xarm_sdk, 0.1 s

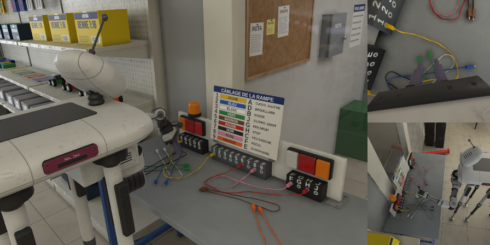R 683 211 111, 24 -34 -91, -82 -58 0, 27. Base. Camera -255 -865 800, 63 69 -35, 72 -69 -6
arm.set_servo_cartesian([683.5, 210.9, 110.7, 179.9, -24.6, -54.8])
arm.set_gripper_position(208)
base.move(0.0, 0.0, 0.0)

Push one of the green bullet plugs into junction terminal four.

arm.set_servo_cartesian([686.1, 206.5, 98.7, 179.9, -24.6, -53.8])
